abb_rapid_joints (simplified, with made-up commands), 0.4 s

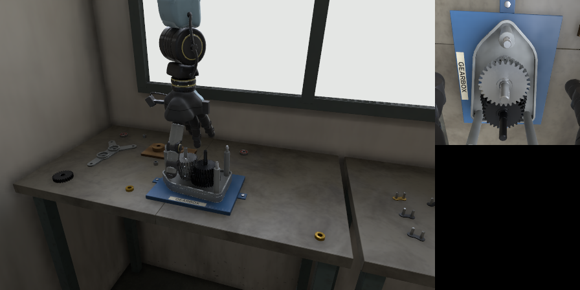R joints -33 66 -1 110 34 3 -35, 523 295 105, 0 2 -100, 83 56 1, 149, tips 0 -89 177, 30 122 160, 0 83 180, -30 124 158. Torso joints 838. Camera 147 -300 463, 57 70 -43, 78 -63 1
MoveAbsJ [-33.4,66.3,-1.4,110.2,33.8,3.4,-34.7], v10, fine, tool0;
g_MoveTo 149.0;
Set_thumb [0.0,-89.2,177.3];
Set_index [30.3,121.7,159.5];
Set_middle [0.0,83.1,180.3];
Set_ring [-30.3,123.9,157.8];
Set_torso [837.6];

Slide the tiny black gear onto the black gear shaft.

MoveAbsJ [-33.7,65.6,-1.5,110.7,33.9,3.6,-34.5], v20, fine, tool0;
g_MoveTo 152.3;
Set_thumb [0.0,-93.2,175.9];
Set_index [30.3,124.5,156.7];
Set_middle [0.0,90.1,178.6];
Set_ring [-30.3,124.9,157.5];
